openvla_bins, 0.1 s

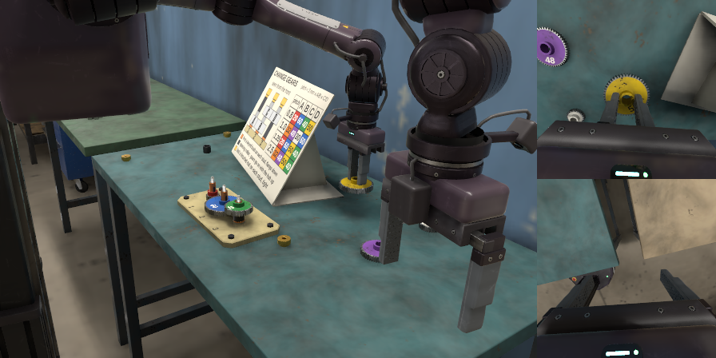R 156 101 475, -1 93 38, 39 35 -85, 110. L 202 -5 1090, 0 92 38, -46 -34 82, 24. Base. Camera 1362, 0 -93 -38

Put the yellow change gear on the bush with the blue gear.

128 128 128 128 128 128 255 115 122 122 128 128 128 0 128 128 128
